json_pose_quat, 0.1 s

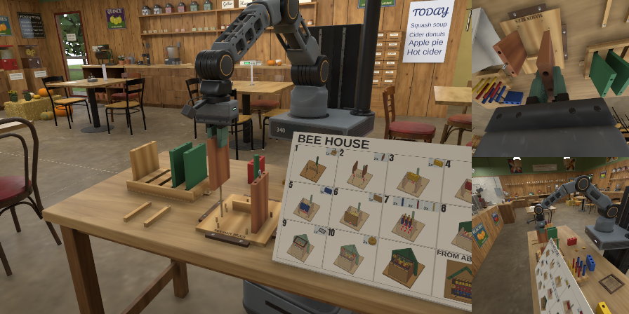R 612 23 232, 0 0 -100, 23 -97 0, 13. Base. Camera 1210 562 468, -74 -59 -33, -62 78 -3
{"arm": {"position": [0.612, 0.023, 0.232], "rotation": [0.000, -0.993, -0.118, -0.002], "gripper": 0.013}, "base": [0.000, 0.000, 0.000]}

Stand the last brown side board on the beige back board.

{"arm": {"position": [0.612, 0.023, 0.189], "gripper": 0.007}}
